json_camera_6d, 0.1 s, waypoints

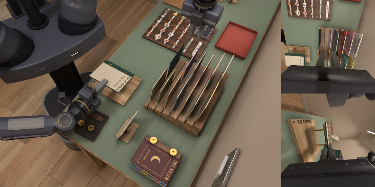R -142 -42 895, 53 -66 53, 7 -59 -80, 2. L 182 -198 755, 1 49 87, 85 46 -27, 18. Base. Camera 1654, -1 -49 -87
{"right": {"position": [-0.142, -0.042, 0.895], "rotation": [-0.846, -0.461, 0.269, 0.066, -0.591, -0.804], "gripper": 0.002}, "left": {"position": [0.182, -0.198, 0.755], "rotation": [0.532, -0.744, 0.405, 0.847, 0.459, -0.269], "gripper": 0.018}, "base": [0.000, 0.000, 0.000]}

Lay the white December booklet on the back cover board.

{"right": {"position": [-0.135, -0.049, 0.903], "rotation": [-0.846, -0.454, 0.281, 0.052, -0.594, -0.803], "gripper": 0.000}, "left": {"position": [0.223, -0.173, 0.754], "rotation": [0.532, -0.744, 0.405, 0.847, 0.459, -0.269], "gripper": 0.018}, "base": [0.000, 0.000, 0.000]}
